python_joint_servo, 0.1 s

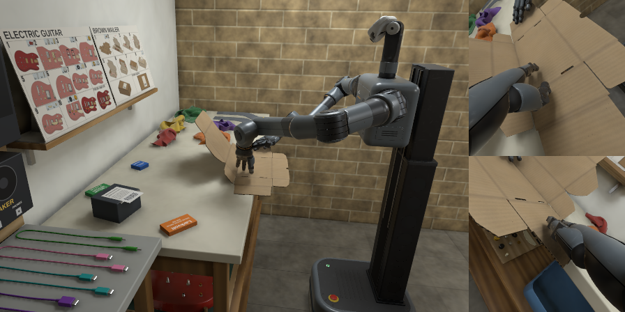R joints 9 84 -50 120 16 -18 55, 493 -269 814, 15 7 -99, 88 45 17, 29, tips 57 103 74, 33 143 96, 6 153 101, -22 145 97. L joints 67 61 -76 98 99 -57 -38, 569 163 866, -2 23 -97, -13 96 23, 51, tips 36 -80 100, 33 -142 97, 6 -153 101, -23 -151 88. Torso joints 644. Base. Camera 454 1445 1465, 12 -92 -37, -99 -14 2
right.servo_j([0.158, 1.474, -0.877, 2.097, 0.284, -0.314, 0.960])
right.gripper.move(0.029)
right.move_thumb(0.057, 0.103, 0.074)
right.move_index(0.033, 0.143, 0.096)
right.move_middle(0.006, 0.153, 0.101)
right.move_ring(-0.022, 0.145, 0.097)
left.servo_j([1.177, 1.072, -1.331, 1.713, 1.722, -0.992, -0.655])
left.gripper.move(0.051)
left.move_thumb(0.036, -0.080, 0.100)
left.move_index(0.033, -0.142, 0.097)
left.move_middle(0.006, -0.153, 0.101)
left.move_ring(-0.023, -0.151, 0.088)
torso.move(0.644)
base.move(0.000, 0.000, 0.000)

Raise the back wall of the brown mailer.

right.servo_j([0.262, 1.483, -0.986, 2.092, 0.400, -0.356, 0.902])
right.gripper.move(0.013)
right.move_thumb(0.058, 0.103, 0.074)
right.move_middle(0.006, 0.127, 0.122)
right.move_ring(-0.022, 0.145, 0.096)
left.servo_j([1.207, 1.035, -1.367, 1.754, 1.675, -0.964, -0.544])
left.gripper.move(0.052)
left.move_thumb(0.037, -0.080, 0.100)
left.move_index(0.034, -0.143, 0.096)
left.move_middle(0.006, -0.152, 0.102)
left.move_ring(-0.022, -0.147, 0.094)
torso.move(0.643)
